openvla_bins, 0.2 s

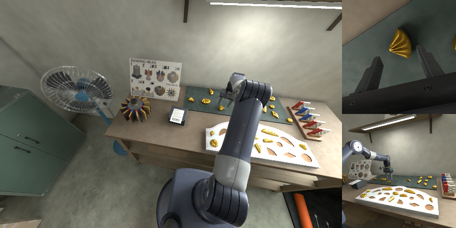R 405 -76 872, 1 62 79, -91 -32 26, 58. Base. Camera 707, 0 -61 -79

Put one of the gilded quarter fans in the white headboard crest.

128 129 130 128 128 129 134 128 128 128
